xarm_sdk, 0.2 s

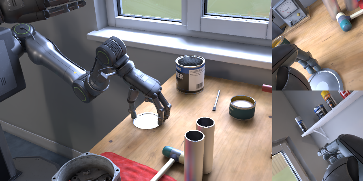R 708 -29 1353, 7 98 -17, 93 0 37, 114, tips 18 -13 147, 25 124 148, 5 125 149, -15 125 145, -33 123 122. L 830 119 919, 1 0 -100, -98 -17 -1, 79, tips 17 -8 148, 28 -103 150, 7 -107 149, -12 -48 70, -25 -49 63. Camera 1302 -610 1503, -50 72 -48, 84 54 -7
right.set_servo_cartesian([708.3, -29.4, 1352.5, 115.6, -66.1, 152.1])
right.set_gripper_position(850)
right.move_thumb(17.8, -12.7, 147.0)
right.move_index(25.1, 124.1, 148.4)
right.move_middle(4.7, 124.6, 149.1)
right.move_ring(-14.9, 125.1, 144.7)
right.move_little(-33.4, 123.0, 122.4)
left.set_servo_cartesian([830.4, 119.1, 919.1, -179.4, 0.0, -80.0])
left.set_gripper_position(590)
left.move_thumb(17.4, -8.0, 148.4)
left.move_index(27.8, -103.2, 149.9)
left.move_middle(7.3, -107.0, 149.3)
left.move_ring(-11.9, -48.3, 70.1)
left.move_little(-25.4, -48.5, 63.5)

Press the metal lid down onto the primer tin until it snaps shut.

right.set_servo_cartesian([708.4, -29.4, 1352.5, 115.6, -66.0, 152.1])
left.set_servo_cartesian([831.0, 119.4, 918.4, -179.4, 0.1, -80.0])
left.set_gripper_position(478)
left.move_thumb(18.9, -32.1, 146.4)
left.move_index(27.0, -96.3, 150.0)
left.move_middle(7.2, -92.7, 147.1)
left.move_ring(-11.6, -48.9, 68.1)
left.move_little(-25.0, -48.7, 61.2)
